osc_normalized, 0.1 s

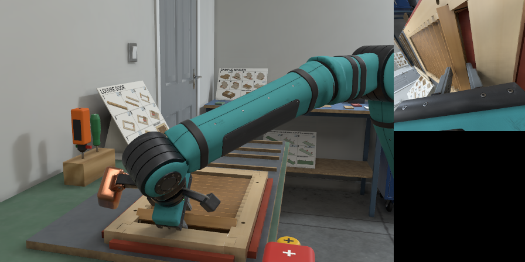R 747 300 54, -13 -69 -71, 13 70 -71, 33. Camera 662 1038 387, 8 -98 -20, -100 -8 0

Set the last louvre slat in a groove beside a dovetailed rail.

[0.000, 0.001, 0.000, 0.000, 0.000, 0.000, 0.28]
